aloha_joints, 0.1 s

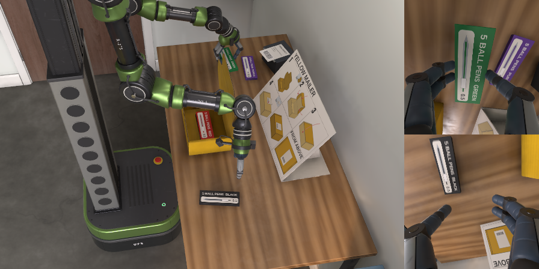R joints 16 0 85 -40 -84 -89, 428 -393 134, 0 0 -100, 22 98 0, 71, tips 0 -45 146, 12 43 147, -12 43 147. L joints -4 -1 77 -10 -37 -165, 511 204 84, 0 0 -100, 100 10 0, 49, tips 0 31 145, 12 -35 147, -12 -35 147. Torso joints 838. Base. Camera 149 -1258 1445, 10 61 -79, 99 -16 0
[-0.063, -0.009, 1.345, -0.166, -0.645, -2.884, 0.39, 0.000, 0.031, 0.145, 0.012, -0.035, 0.147, -0.012, -0.035, 0.147, 0.277, -0.002, 1.488, -0.702, -1.464, -1.558, 0.56, 0.000, -0.045, 0.146, 0.012, 0.043, 0.147, -0.012, 0.043, 0.147, 0.838, 0.000, 0.000, 0.000]

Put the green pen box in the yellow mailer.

[-0.068, -0.024, 1.365, -0.170, -0.651, -2.878, 0.27, 0.000, 0.022, 0.143, 0.012, -0.026, 0.145, -0.012, -0.026, 0.145, 0.278, -0.003, 1.489, -0.702, -1.464, -1.558, 0.57, 0.000, -0.045, 0.146, 0.012, 0.043, 0.147, -0.012, 0.044, 0.147, 0.838, 0.000, 0.000, 0.000]
